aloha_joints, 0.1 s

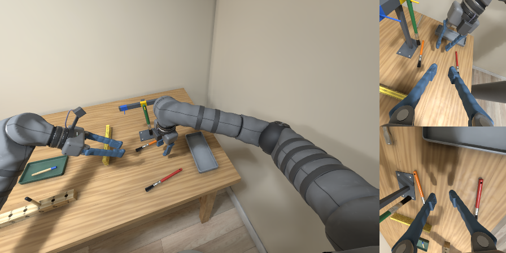R joints 65 14 -75 93 92 -105 -14, 536 52 869, 18 17 -97, -84 -49 -24, 36. L joints 20 45 -9 115 -123 101 -61, 481 205 960, 19 -71 -68, -92 -37 13, 32. Camera 101 -10 1429, 70 -9 -71, -12 -99 0
[0.350, 0.792, -0.162, 2.013, -2.155, 1.770, -1.072, 0.26, 1.138, 0.243, -1.310, 1.620, 1.607, -1.828, -0.246, 0.29]

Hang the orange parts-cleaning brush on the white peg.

[0.470, 0.713, -0.393, 1.956, -2.415, 1.734, -0.993, 0.26, 1.094, 0.271, -1.233, 1.546, 1.720, -1.756, -0.287, 0.29]
